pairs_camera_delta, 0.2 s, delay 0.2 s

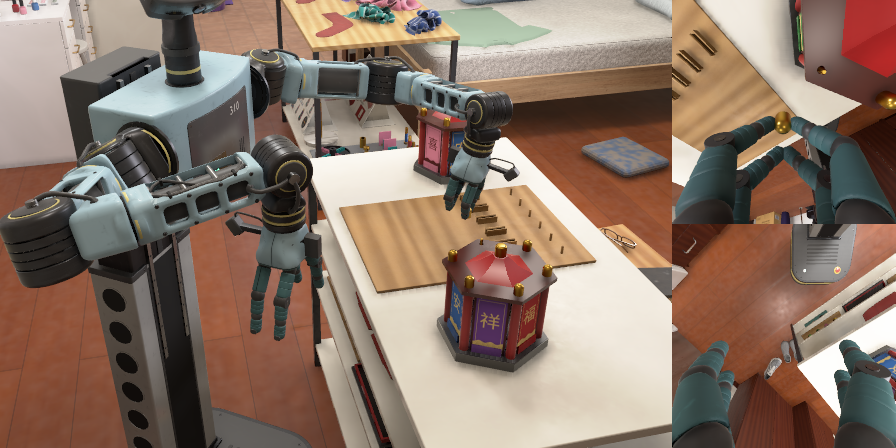R -69 113 1107, 1 86 51, 40 -48 78, 112, tips 19 -66 131, 19 66 131, -19 66 131, -19 -66 131. L 250 -35 1538, -15 80 58, -45 46 -76, 12, tips 19 13 130, 19 -15 131, -19 -5 130, -19 5 131. Base. Camera 979, -1 -86 -51

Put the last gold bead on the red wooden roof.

R: position x=+0 y=+0 z=+0 rotation rx=+0.1 ry=+0.0 rz=+0.0 | L: position x=+22 y=+19 z=-56 rotation rx=-0.2 ry=+1.2 rz=+0.1 grip=-12 thumb thumb_x=+0 thumb_y=-15 thumb_z=-6 index index_x=+0 index_y=+24 index_z=-12 middle middle_x=+0 middle_y=+20 middle_z=-12 ring ring_x=+0 ring_y=-22 ring_z=-13 | base forward=+0 left=+0 turn_left=+0.0
